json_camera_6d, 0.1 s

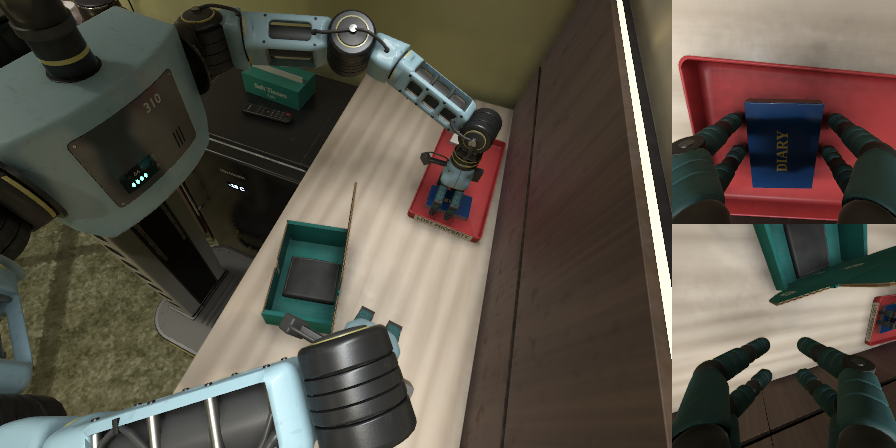R 37 172 432, 11 28 95, 46 -86 20, 25, tips 19 -21 131, 19 21 131, -19 21 131, -19 -21 131. L 274 -65 832, -4 54 84, 35 -78 52, 82, tips 19 50 132, 19 -48 131, -19 -48 132, -19 48 132. Base. Camera 1534, 4 -54 -84
{"right": {"position": [0.037, 0.172, 0.432], "rotation": [-0.880, -0.418, 0.224, 0.462, -0.864, 0.201], "gripper": 0.025, "thumb": [0.019, -0.021, 0.131], "index": [0.019, 0.021, 0.131], "middle": [-0.019, 0.021, 0.131], "ring": [-0.019, -0.021, 0.131]}, "left": {"position": [0.274, -0.065, 0.832], "rotation": [-0.934, -0.321, 0.156, 0.354, -0.780, 0.515], "gripper": 0.082, "thumb": [0.019, 0.050, 0.132], "index": [0.019, -0.048, 0.131], "middle": [-0.019, -0.048, 0.132], "ring": [-0.019, 0.048, 0.132]}, "base": [0.000, 0.000, 0.000]}

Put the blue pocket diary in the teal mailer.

{"right": {"position": [0.037, 0.172, 0.432], "rotation": [-0.880, -0.419, 0.223, 0.462, -0.864, 0.202], "gripper": 0.025, "thumb": [0.019, -0.020, 0.131], "index": [0.019, 0.020, 0.132], "middle": [-0.019, 0.020, 0.132], "ring": [-0.019, -0.020, 0.131]}, "left": {"position": [0.274, -0.065, 0.832], "rotation": [-0.934, -0.321, 0.155, 0.354, -0.780, 0.515], "gripper": 0.084, "thumb": [0.019, 0.048, 0.131], "index": [0.019, -0.048, 0.131], "middle": [-0.019, -0.048, 0.131], "ring": [-0.019, 0.048, 0.131]}, "base": [0.000, 0.000, 0.000]}
